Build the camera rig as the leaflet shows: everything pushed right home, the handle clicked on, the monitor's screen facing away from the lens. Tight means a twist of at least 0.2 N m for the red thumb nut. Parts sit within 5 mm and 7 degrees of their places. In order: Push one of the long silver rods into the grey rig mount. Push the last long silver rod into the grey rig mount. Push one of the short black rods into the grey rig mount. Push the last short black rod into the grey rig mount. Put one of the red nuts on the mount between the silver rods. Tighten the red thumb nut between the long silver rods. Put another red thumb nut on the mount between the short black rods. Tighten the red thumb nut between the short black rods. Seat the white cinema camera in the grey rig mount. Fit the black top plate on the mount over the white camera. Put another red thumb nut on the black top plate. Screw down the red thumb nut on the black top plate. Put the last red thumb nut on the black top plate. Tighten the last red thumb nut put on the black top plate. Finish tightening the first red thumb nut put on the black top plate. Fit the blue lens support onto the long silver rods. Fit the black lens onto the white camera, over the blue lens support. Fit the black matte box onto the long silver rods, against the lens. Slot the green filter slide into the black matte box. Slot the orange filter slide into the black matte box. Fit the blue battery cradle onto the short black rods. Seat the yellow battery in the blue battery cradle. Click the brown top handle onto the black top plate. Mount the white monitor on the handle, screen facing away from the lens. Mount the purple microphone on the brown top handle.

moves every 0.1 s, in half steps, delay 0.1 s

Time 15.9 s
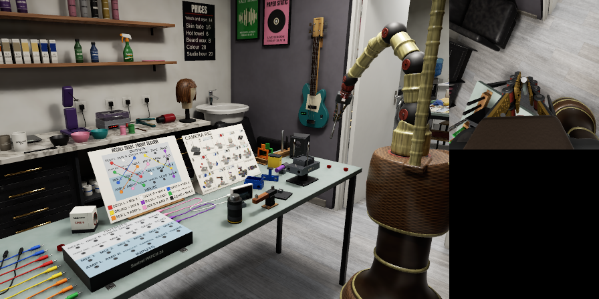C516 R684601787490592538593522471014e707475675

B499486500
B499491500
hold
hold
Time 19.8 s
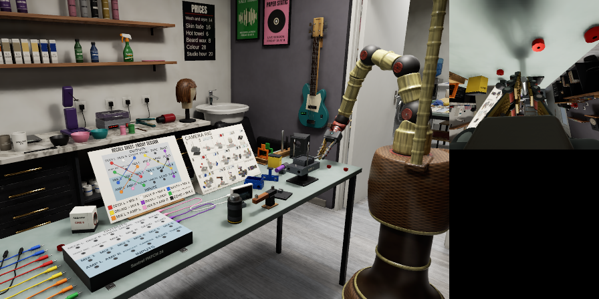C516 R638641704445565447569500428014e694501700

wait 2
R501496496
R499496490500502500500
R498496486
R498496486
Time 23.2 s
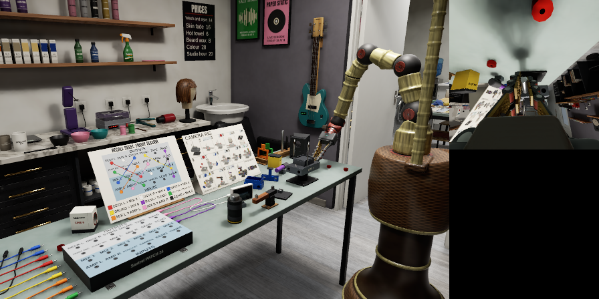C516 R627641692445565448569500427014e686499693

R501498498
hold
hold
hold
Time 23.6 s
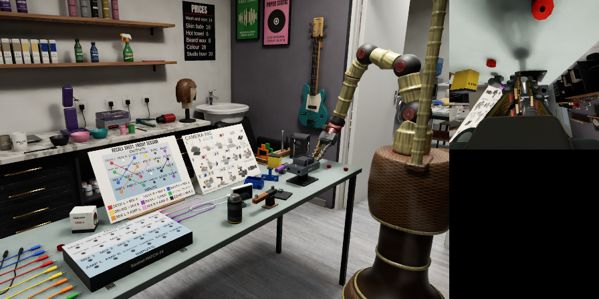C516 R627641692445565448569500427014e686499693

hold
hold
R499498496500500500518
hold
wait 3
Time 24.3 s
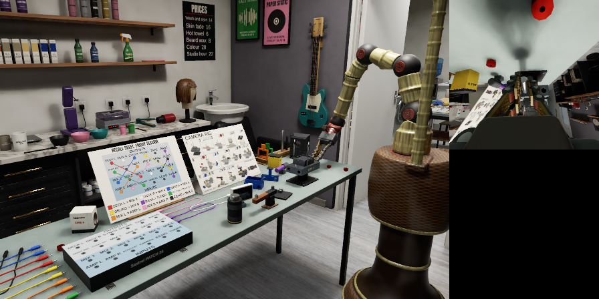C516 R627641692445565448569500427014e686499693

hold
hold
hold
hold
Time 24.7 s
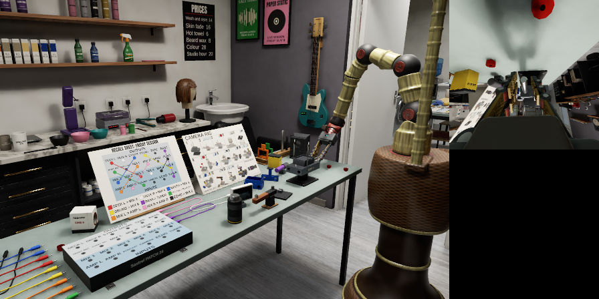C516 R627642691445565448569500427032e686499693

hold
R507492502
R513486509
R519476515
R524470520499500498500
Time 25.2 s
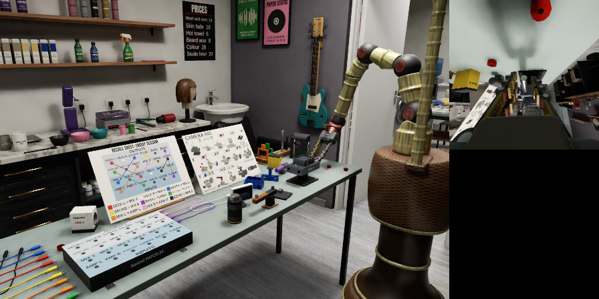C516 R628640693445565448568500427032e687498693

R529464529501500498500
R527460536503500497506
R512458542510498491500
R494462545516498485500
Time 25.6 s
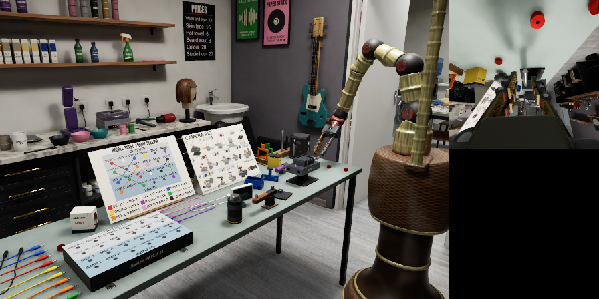C516 R634631701447568450568500427032e693491691

R469466552526498476500
R452470557533498470500
R437470562538498466500
R433470565542498463500
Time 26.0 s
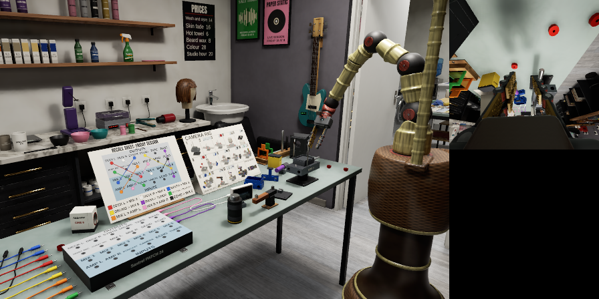C516 R626626713461585464569502428038e690485684

R432470567542498463500
R432470567542498463500
R432470569541498461500
R432468569541498461500
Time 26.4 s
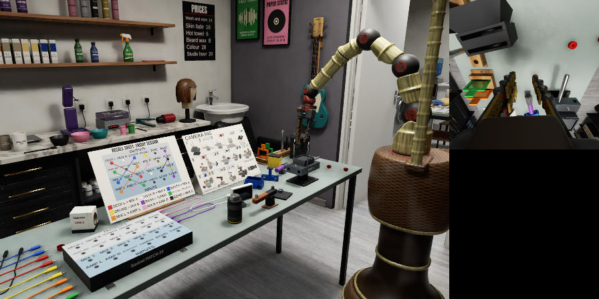C516 R610619728487599492572504430038e678481677

R432468569541498461500
R432468569542498463500
R436470568542498463500
R443472564538498464500
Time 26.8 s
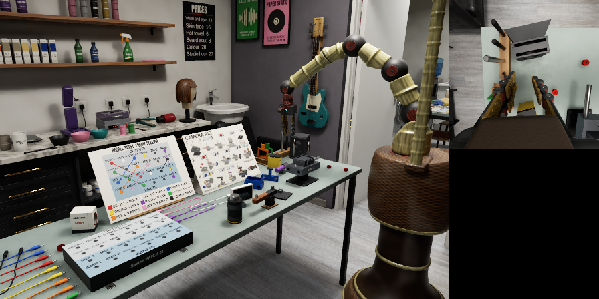C516 R593612745518595524574503433038e657493676

R456480556534498465500
R470492548531498468500
R488502537524498476500
R499508527520498482500
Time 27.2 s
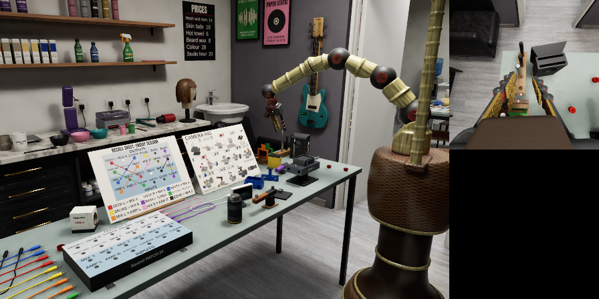C516 R585610754536583542575501434038e645505676

R509508518513498488500
R511510509508500491500
hold
hold
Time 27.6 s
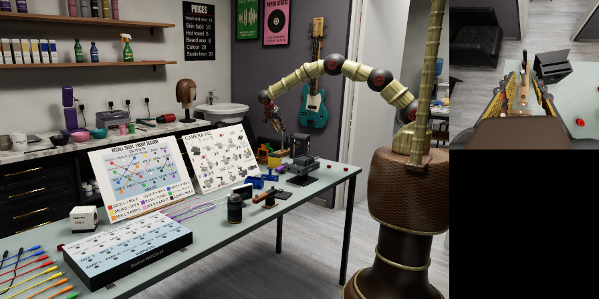C516 R585612758542576549575501434038e640511677

hold
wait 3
R507498502
hold
hold
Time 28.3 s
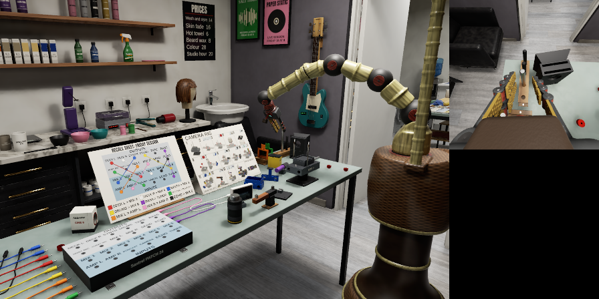C516 R586612758542576549575501434038e640512677

hold
R502502501500498500500
R506508507
R510518514499498502500
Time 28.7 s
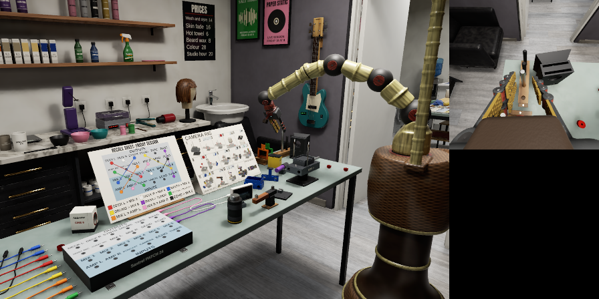C516 R586613758542576549576500435038e640512677

R514524519
R519530522
R521532523
R519524517
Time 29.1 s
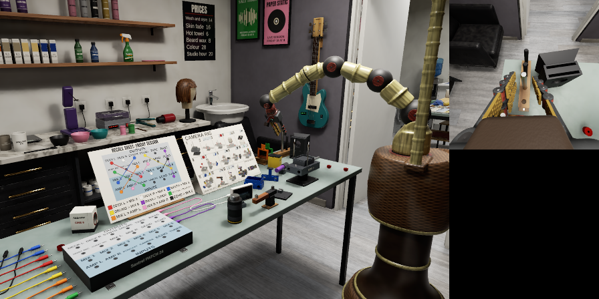C516 R588620763541577549576501435038e640514680

R514516513
R510508507
R507504504
hold
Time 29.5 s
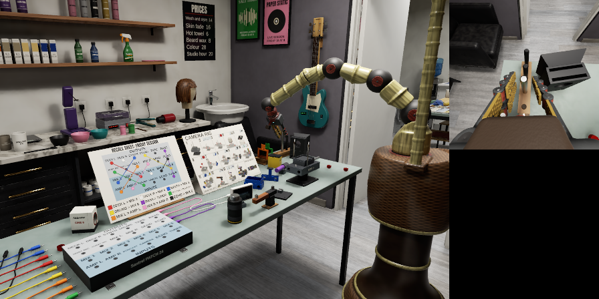C516 R591624765541577549576501435038e640516682

hold
R504496499500500500469
hold
hold
R502496501
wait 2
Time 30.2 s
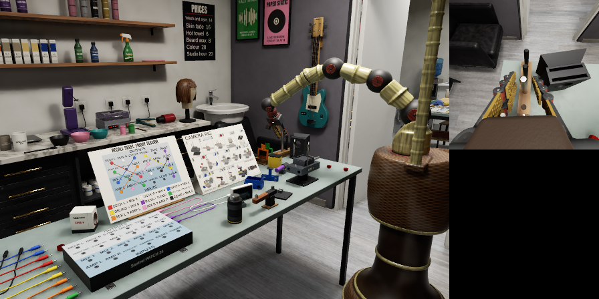C516 R591624765541577549576501435036e640516682

hold
hold
hold
hold
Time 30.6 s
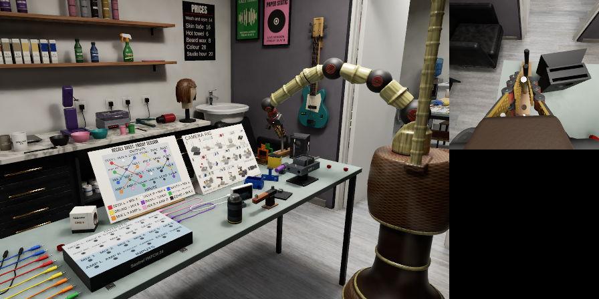C516 R591624765541577549576501435014e640517682

hold
hold
hold
hold
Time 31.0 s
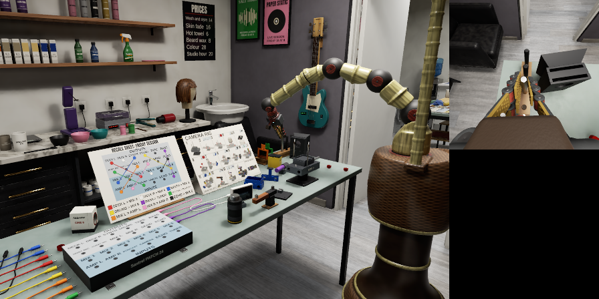C516 R591624765541577549576501435014e640517682

R504490499
R504484499
R504472499
R504462499
R502452499
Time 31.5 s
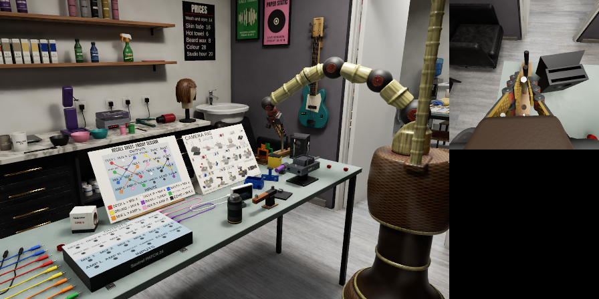C516 R591621765541577549576501435014e641515682

R504448499
R509446495495500504500
R515448487490500509500
R527456471484500517500
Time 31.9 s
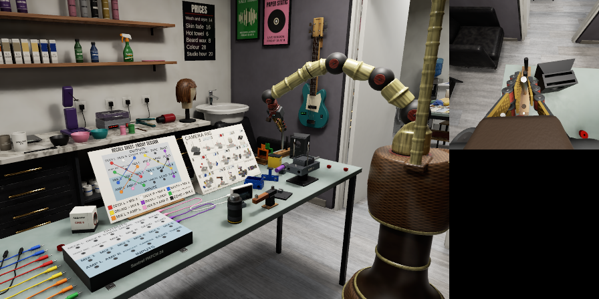C516 R591611765540578548576501435014e644509680

R539466456479500523500
R553478439473502529500
R561490429468502532500
R567498421464502533500
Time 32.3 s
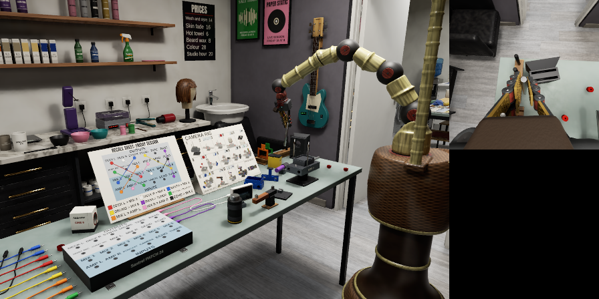C516 R599604756527589536576504435014e658492676

R568498418464502533500
R566498417462502534500
R568498416462502534500
R568498418462502534500
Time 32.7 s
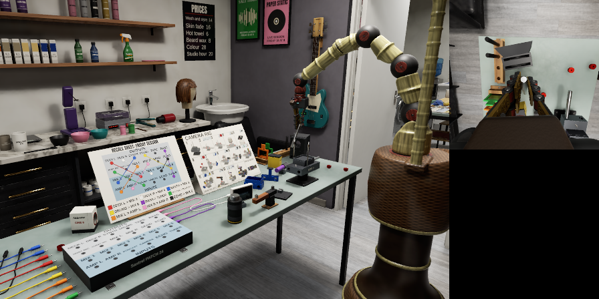C516 R613604738503599512574506433014e677477670

R568500418461502532500
R564504419461502532500
R561510422461502532500
R557524430463502531500
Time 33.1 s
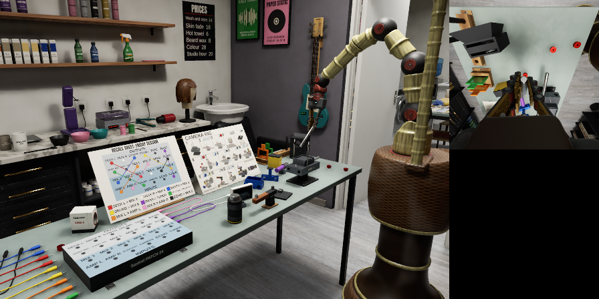C516 R628605721479597485572505430014e693471667

R551540438464502533500
R543560446463502531500
R537572456465502529500
R536580459472500525500
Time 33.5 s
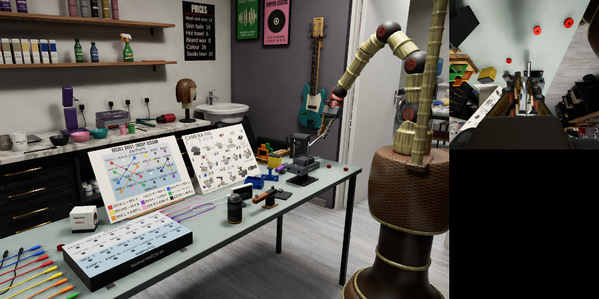C516 R639613707457582461570503428014e699475675

R536578459479500521500
R533570462485502513500
R528562467491502507500
R521550473
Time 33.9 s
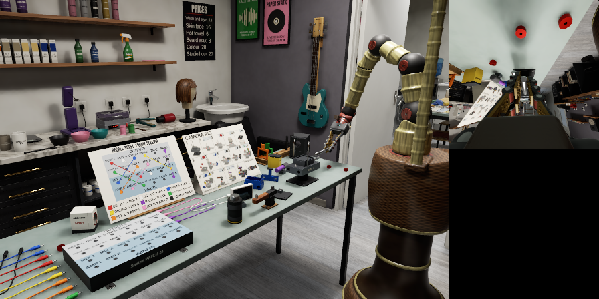C516 R646631698446566448569500428014e700490692

R517538479
R510524485
R507512490
R505504495
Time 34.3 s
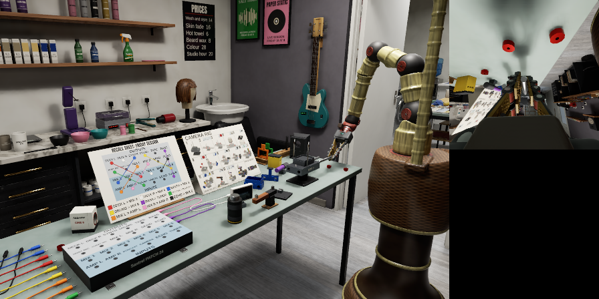C516 R650640694445565447569500427014e700496697

hold
hold
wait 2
R499496498
R497496497
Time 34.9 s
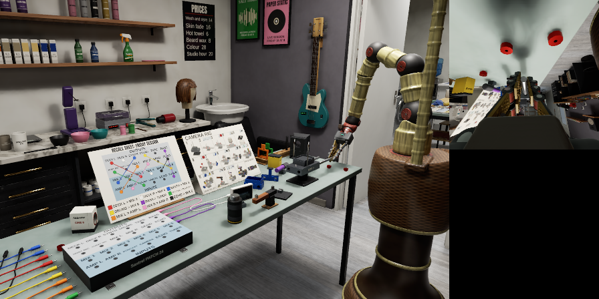C516 R650641693445565447569499427014e700497697

hold
hold
hold
R499496496
R496496493
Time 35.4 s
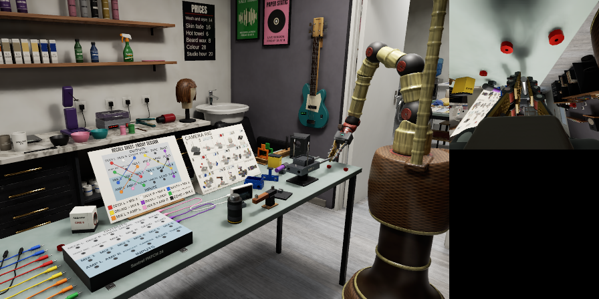C516 R650641693445565447569499427014e700497697

R495496489
R494496487
R495498489
R493498490
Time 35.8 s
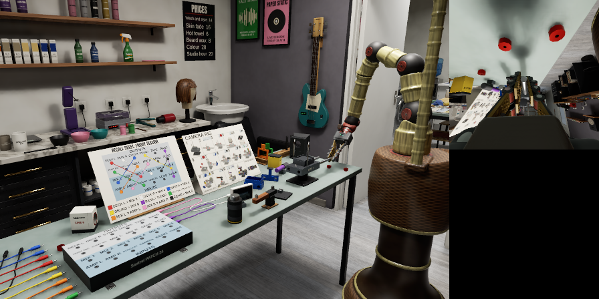C516 R648641691445565447569499428014e698496696

R493496490
R493496491
R493496491
R493498490
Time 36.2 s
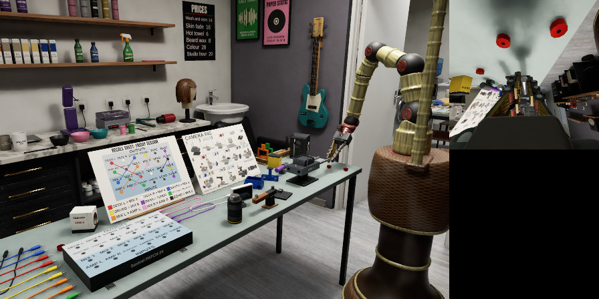C516 R647641690445565447569499427014e698496695

R493498490
R493496490
R490496488
R490498486
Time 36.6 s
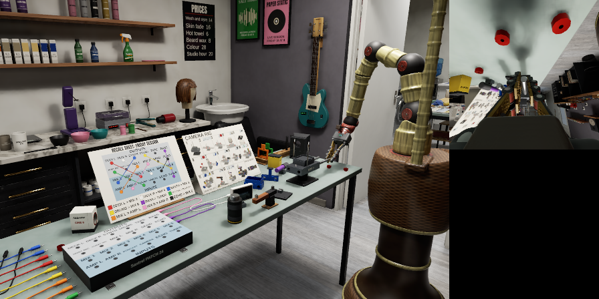C516 R645641689445565448569500427014e696496694

R489498484
R487498483
R487498483
R487498483
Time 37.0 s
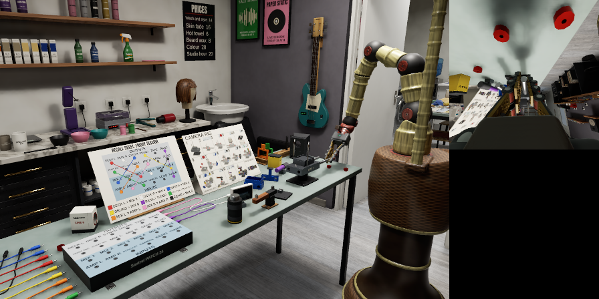C516 R644641687445565448569500428014e695496693

R489498482
R489498482
R489498482
R487498483
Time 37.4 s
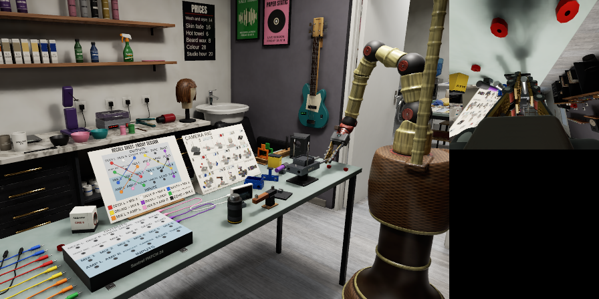C516 R642641685445565448569500427014e693495692

R487498483
R489498484
R489498484
R487498483
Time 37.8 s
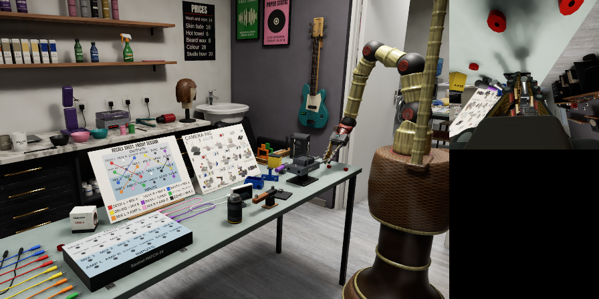C516 R640641684445565448569500427014e692495691

R487498483
R487498483
R487498483
R487498485
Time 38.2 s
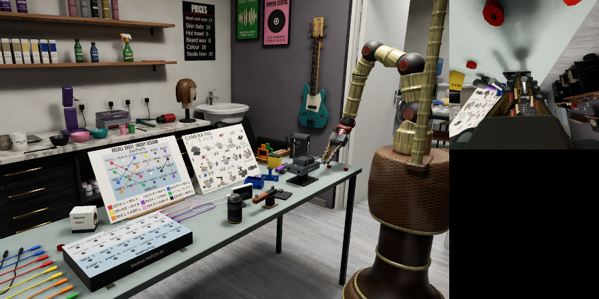C516 R638641682445565448569499427014e691495690

R489498484
R490498486
R492498488
hold
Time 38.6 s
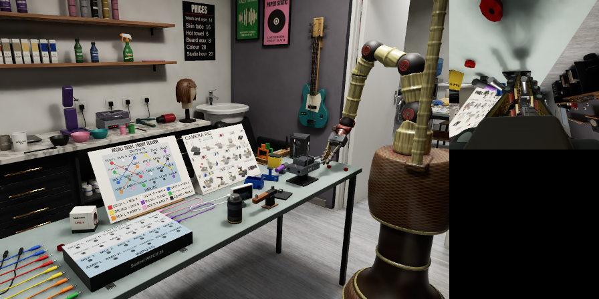C516 R637641681445565448569500427014e690495689

hold
R496498493498500501517
R501496496
R501496498
hold
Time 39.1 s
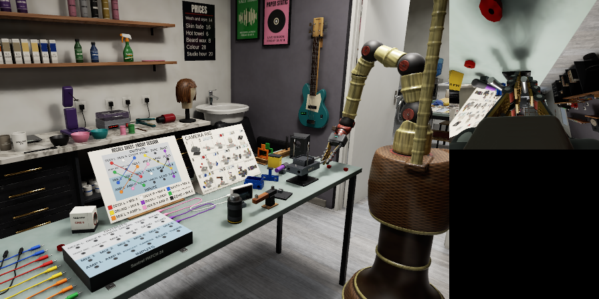C516 R637641681445565448569499427014e690495690

hold
hold
hold
hold
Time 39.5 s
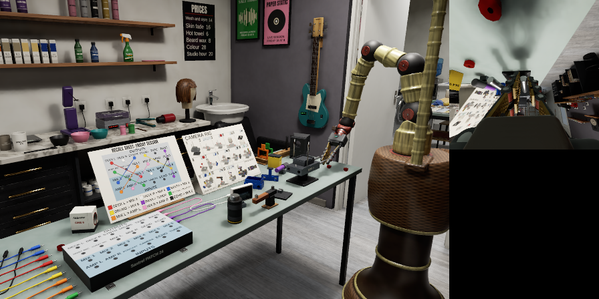C516 R637641680445565447569499427021e690495690

hold
hold
hold
hold
R505492503
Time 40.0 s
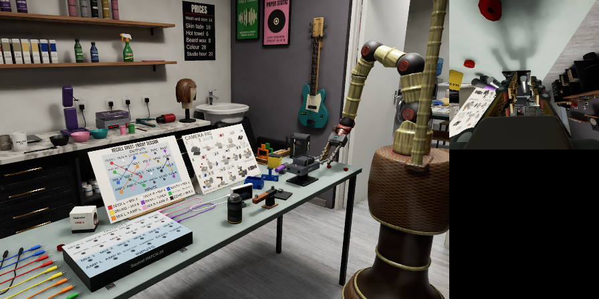C516 R637641681445565447569499427031e690495690

R511486509
R519476517
R527468523502500499500
R530460531504500499500
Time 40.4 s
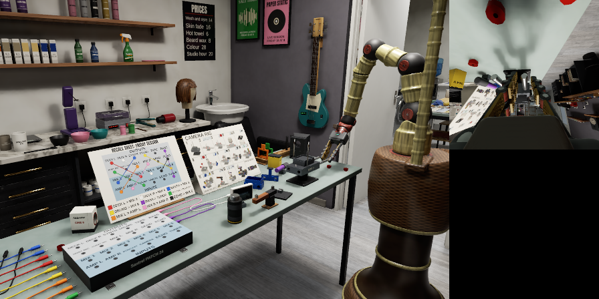C516 R641636684445565448569500427031e694492689

R527454536505500496506
R512446542507500490500
R497442547512500482500
R477436550516500475500
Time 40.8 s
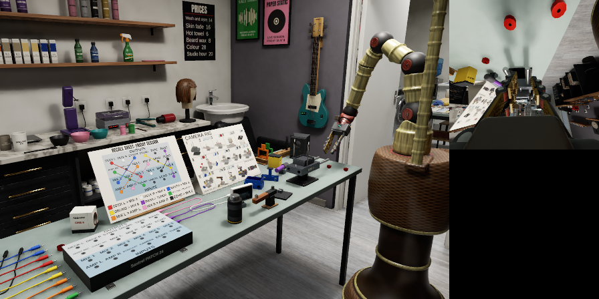C516 R644627693448570451568499427033e699486685

R463434554520500469500
R454432559522500467500
R453434561523500464500
R450444566526502466500
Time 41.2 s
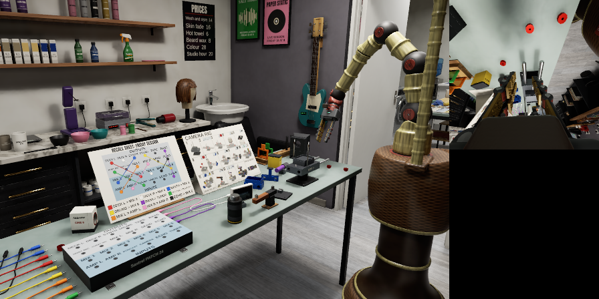C516 R636613705466587463567495426037e697475673

R447456569526502466500
R444472574524502466500
R441484579526504468500
R440492582527504470500
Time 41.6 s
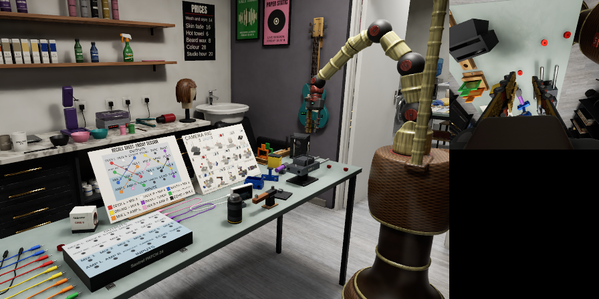C516 R623605722490598481565492424037e688473671

R440496582529502469500
R440504580528502467500
R440512580529504469500
R441522579529504469500
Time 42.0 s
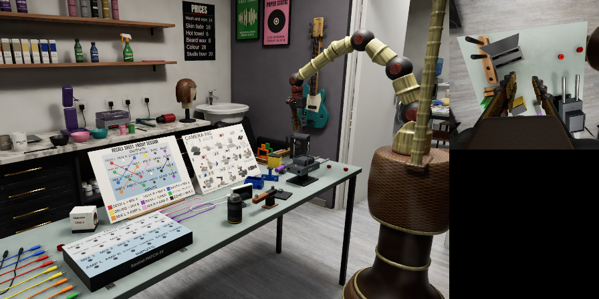C516 R609605740514599501561492421037e671482677

R445530576529502469500
R448538573529502471500
R451542570530502473500
R464542562528500473500
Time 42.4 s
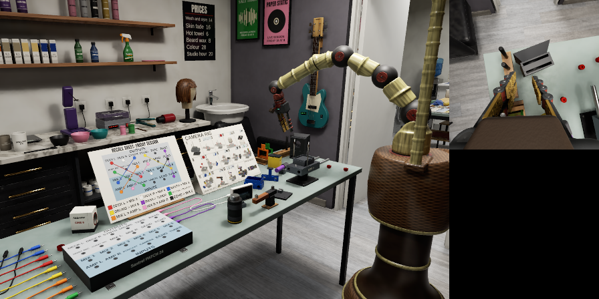C516 R595612756536591520558496419037e651502684

R477540552524500476500
R493536540520500482500
R505530526515500485500
R513520515510500491500
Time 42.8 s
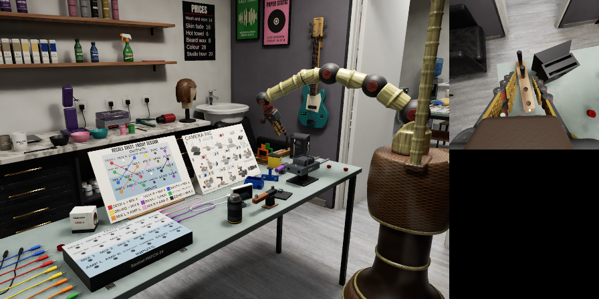C516 R590620767550580534557500418037e638523688

R515514508505500495500
hold
hold
hold
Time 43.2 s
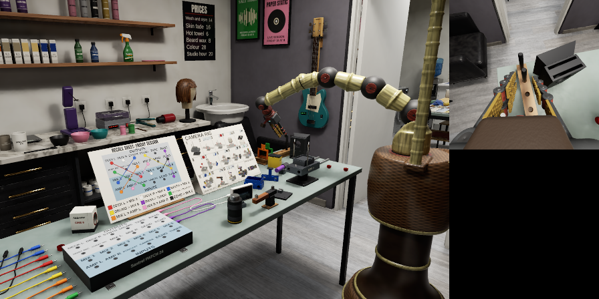C516 R591623768553577537557500418037e636528688

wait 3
R506498500
hold
R506496500
hold
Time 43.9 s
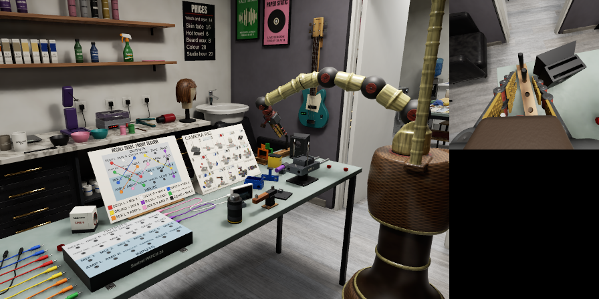C516 R592623768553577537557500418037e637528688

hold
R507502502
R512508505502500499500
R519518509
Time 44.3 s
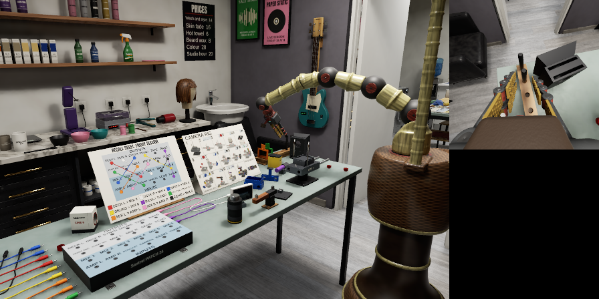C516 R592624769553577537557500418037e637528689

R523524514
R528532517
R530532516
R525528514
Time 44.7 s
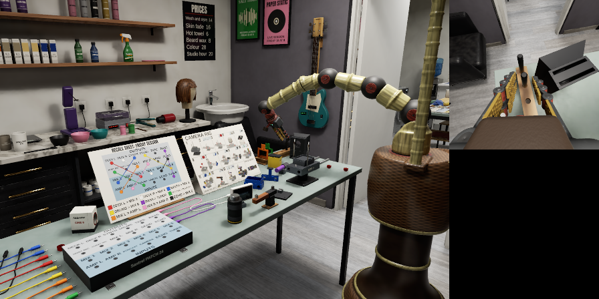C516 R597631772553576537557501418037e638530691

R520518511
R512510507
R507504502
R504500501
